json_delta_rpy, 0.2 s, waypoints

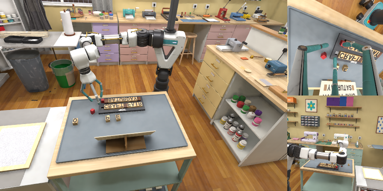R 502 -440 64, -2 18 -98, -9 98 18, 60, tips 0 -33 199, 32 18 199, -35 20 200. Base. Camera 1223 -127 721, -78 -2 -63, -8 99 6

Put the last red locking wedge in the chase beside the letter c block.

{"arm": {"position": {"x": 57.3, "y": -13.2, "z": -3.6}, "rotation": {"roll": -10.1, "pitch": -1.2, "yaw": -25.9}, "grip": 0.31, "thumb": {"thumb_x": 0.0, "thumb_y": -0.6, "thumb_z": -0.2}, "index": {"index_x": -2.8, "index_y": -1.2, "index_z": 0.0}, "middle": {"middle_x": 6.3, "middle_y": -2.8, "middle_z": 0.0}}, "base": {"forward": 0.6, "left": -0.4, "turn_left": 0.0}}
